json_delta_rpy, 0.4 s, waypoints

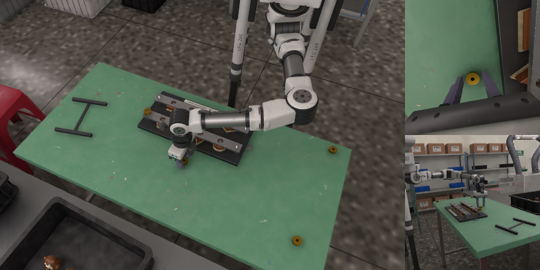R 681 -280 20, 0 0 -100, -97 25 0, 43. Base. Camera 1264 -103 1023, -57 -11 -81, -19 98 0

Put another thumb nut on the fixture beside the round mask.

{"arm": {"position": {"x": -0.4, "y": -0.2, "z": -3.2}, "grip": 0.03}, "base": {"forward": -0.1, "left": -0.1, "turn_left": 0.0}}
